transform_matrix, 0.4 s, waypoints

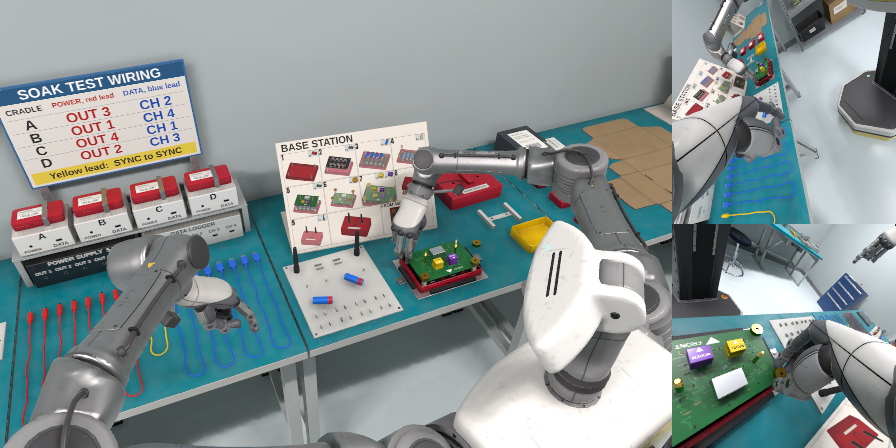R 641 -235 55, 1 1 -100, -40 91 0, 14, tips 16 34 134, 26 63 136, 7 65 136, -11 47 60. L 512 322 231, 0 14 -99, -6 99 14, 0, tips 27 -85 102, 31 -119 131, 6 -44 70, -11 -41 63. Base. Camera -113 455 998, 65 -40 -65, -54 -84 -1
right matrix: -0.915 -0.404 0.013 0.641 -0.404 0.915 0.008 -0.235 -0.015 0.002 -1.000 0.055; gripper: 0.014; thumb: 0.016 0.034 0.134; index: 0.026 0.063 0.136; middle: 0.007 0.065 0.136; ring: -0.011 0.047 0.060
left matrix: -0.998 -0.065 0.002 0.512 -0.064 0.987 0.145 0.322 -0.011 0.144 -0.989 0.231; gripper: 0.000; thumb: 0.027 -0.085 0.102; index: 0.031 -0.119 0.131; middle: 0.006 -0.044 0.070; ring: -0.011 -0.041 0.063
base: 0.000 0.000 0.000

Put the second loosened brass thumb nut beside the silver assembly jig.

right matrix: -0.322 -0.947 -0.002 0.640 -0.947 0.322 -0.001 -0.234 0.001 0.001 -1.000 0.055; gripper: 0.000; thumb: 0.016 0.048 0.130; index: 0.024 0.053 0.133; middle: 0.007 0.059 0.133
left matrix: -0.998 -0.065 0.001 0.512 -0.064 0.988 0.143 0.322 -0.010 0.143 -0.990 0.231; thumb: 0.027 -0.085 0.103; middle: 0.006 -0.043 0.070; ring: -0.010 -0.040 0.064
base: 0.000 0.000 -0.001
